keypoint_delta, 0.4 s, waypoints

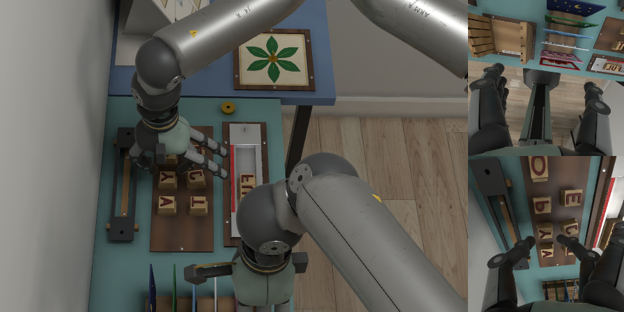R -63 1154 728, 5 100 0, 100 -5 1, 34, tips 0 -27 145, 23 102 130, 0 25 146, -23 102 130. L 77 963 397, 0 100 0, -9 0 100, 126, tips 0 76 145, 23 -74 147, 0 -74 147, -23 -74 147. Base. Camera 1214, 4 84 55, 100 -5 0

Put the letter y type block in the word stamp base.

R498526500504499499495500500t500500500i500502499m500499500r500500500 L500500500500500500500500500 B500500500
